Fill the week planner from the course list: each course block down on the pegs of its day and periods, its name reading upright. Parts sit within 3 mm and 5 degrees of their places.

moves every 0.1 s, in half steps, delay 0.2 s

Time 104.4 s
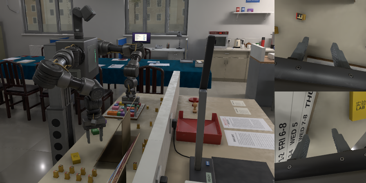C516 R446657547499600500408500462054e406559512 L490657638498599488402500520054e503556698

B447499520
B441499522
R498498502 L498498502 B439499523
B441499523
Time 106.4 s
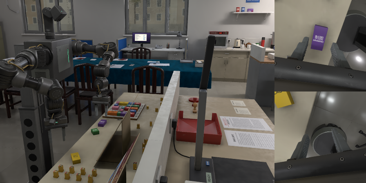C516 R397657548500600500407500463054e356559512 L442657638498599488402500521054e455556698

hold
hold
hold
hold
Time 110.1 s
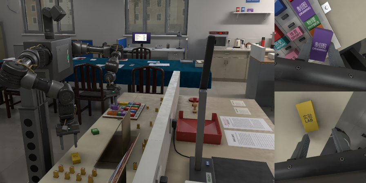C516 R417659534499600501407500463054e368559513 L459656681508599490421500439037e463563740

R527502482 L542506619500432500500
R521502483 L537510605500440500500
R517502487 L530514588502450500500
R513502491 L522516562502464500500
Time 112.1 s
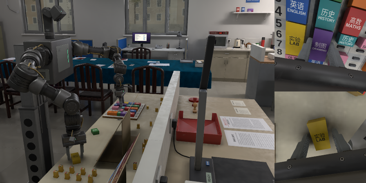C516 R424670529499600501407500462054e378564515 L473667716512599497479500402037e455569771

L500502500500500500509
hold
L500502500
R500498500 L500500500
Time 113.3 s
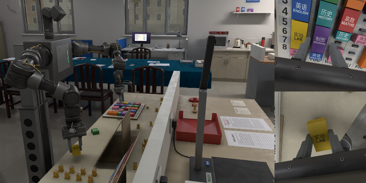C516 R425660532500600500408500461037e375560514 L472658717512599497479500402046e456564772

R529486642500476502500e600502533 L467480540502500504532
R531490644500476500500e615500546 L461484546
R529494644500474500500 L456486553502500506500
R529498644500474500500 L454486557
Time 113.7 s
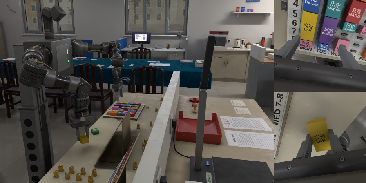C516 R430656556500600500415500448037e388560518 L467654723510599497479500402095e453560779

R528498646502474500500 L452484557502500506500
R530500646502476500500 L452482555
R530500648502476500500e623496616 L452478555502500506500
R530500646500476500500e618488630 L454476555
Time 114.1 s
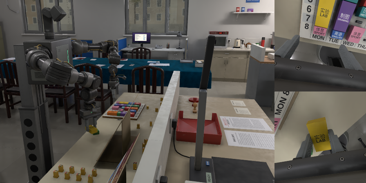C516 R436656584500600500425500434037e412561531 L458651734507600498479500402095e447558789

R531498644500474500500e603488637 L454476555500500506500
R529498644500474500500 L454478553e457472545
R529498644500474500500 L457476549502500504500e461460540
R529498644502476500500 L461478544502500504500
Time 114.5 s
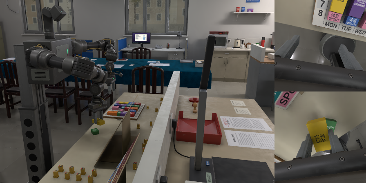C516 R443656613500600500438500422037e435561555 L449646745504600498479499402095e439555800

R529500642502476500500 L467480538502500504500
R531500644502476498500 L472484534502500504500
R530500646500474498500 L476486526
R529502644500474498500 L481490521
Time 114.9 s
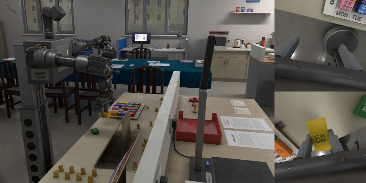C516 R449656641499600500452500412037e447562582 L442642753502600499479500402095e431550808

R529504642500474500500e501500642 L487492515500500502500
R529508638502476500500e491500638 L491496509
R526510624502480498500 L496498504
R521514604500482498500
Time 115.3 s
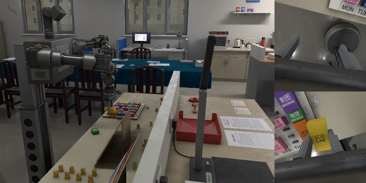C516 R455656670499600500468499405037e451563611 L438640757501600499478500402095e426549812

R517512571500486498500 L500498500
R511510545
R507506520502496498500
hold
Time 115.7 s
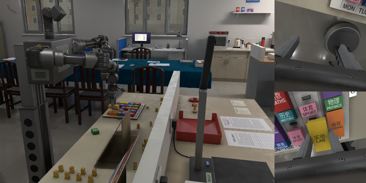C516 R459659689499600500479500402037e447564634 L438640758501600499478499402095e425549813

R502500498
hold
hold
R502506500
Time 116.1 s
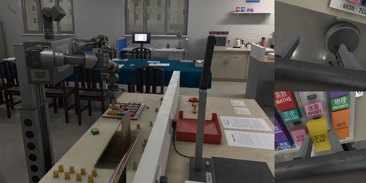C516 R459659690500600500480500402037e446565636 L438640758501600499479500402095e425549813

R504514500
R502524500
R502528500500502500500
R502526500
R502522500
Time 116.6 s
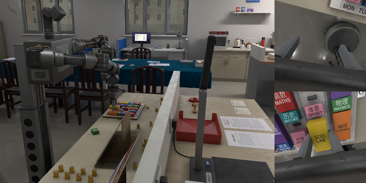C516 R460662690500600500480500402037e446566637 L438640758501600499479500402095e425549813

R500518500
R500514500
R500510500
R500506500500500500510
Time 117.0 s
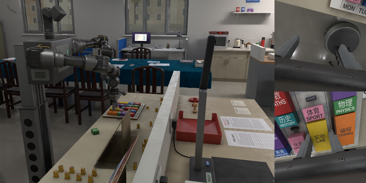C516 R460667690500600500479500402037e445570638 L438640758501600499479500402095e425549813

R500504500500500500509
hold
hold
R500498500
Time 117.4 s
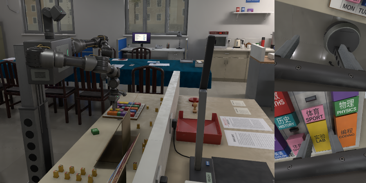C516 R460668690500600500479500402041e444571639 L438640758501600499479500402095e425549813

R498490498
R498480498
R500464500
R500450496500496500500
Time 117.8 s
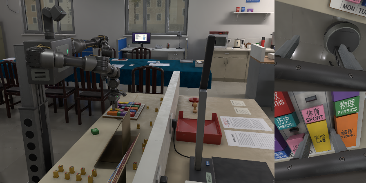C516 R460668690500600500479500402046e444571638 L438640758501600499479500402095e425549813

R494452474500480498500
R487462447500460496508
R479476416500438494500
R477484396501424492500e523452399
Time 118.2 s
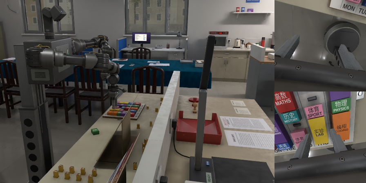C516 R460660689500600500484500401046e446565635 L438640758501600499479500402095e425549813

R473492386501416492500e517460391
R471496386503414492500e512468385
R470498384504412494500e504476376
R469500386504412494500e494478373
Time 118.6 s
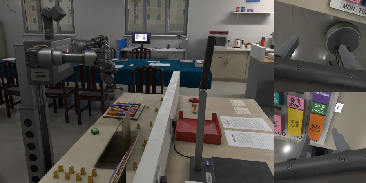C516 R455656670505600502531500405054e451556616 L438640758501600499479500402095e425549813

R469500386506412494500e485484367
R467502388508412497500e473488360
R467500386508412497500e463490361
R465500385508412499500e449504356
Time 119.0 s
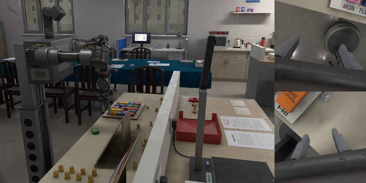C516 R449656648507599509580500440054e450552591 L438640758501600499479500402095e425549813

R467500388508412499500e437514358
R465506389510414501500e429526365
R469512400508424501500e431526391 Le500498502
R474516414506434502500e443520420 Le500498502
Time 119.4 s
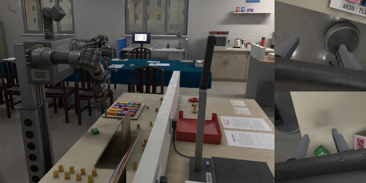C516 R442656626501598517600500495054e440552563 L438640758501600499479500402095e425549813

R480518439504452502500e463512453
R488514463502468502500
R495510482500484500500
R498504494500494500500
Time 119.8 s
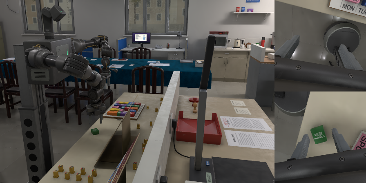C516 R437659609491597521592500539054e428556546 L438640757501600499479500402095e425549813

hold
hold
R500510502
R498522502
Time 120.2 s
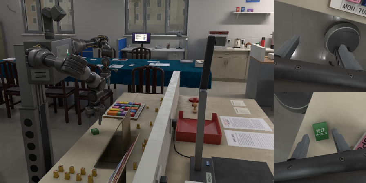C516 R436660606489597520589500546054e427556544 L438640758501600499479500402095e425549813

R498532502
R500536500
R500536500
R500532500
